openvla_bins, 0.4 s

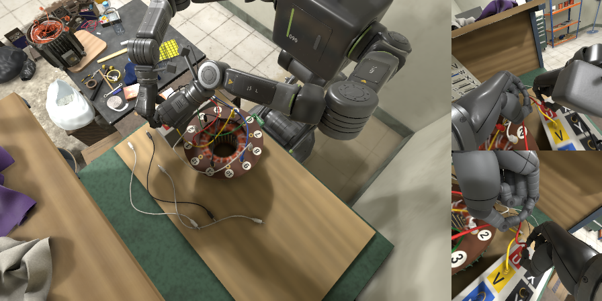R -210 -99 774, 28 46 84, -43 85 -32, 1, tips 19 34 107, 19 56 108, 7 45 63, -10 43 56, -22 41 51. L -178 -103 698, -35 18 92, 74 -55 39, 0, tips 18 -40 107, 19 -52 108, 6 -45 63, -10 -43 56, -22 -41 51. Base. Camera 832, -2 -37 -93

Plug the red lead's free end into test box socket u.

129 131 137 128 128 128 0 130 136 120 131 121 120 128 128 128 128 128 128 128 128 128 128 128 128 128 128 128 1 128 128 128 128 128 128 128 128 128 128 128 128 128 128 128 128 128 128
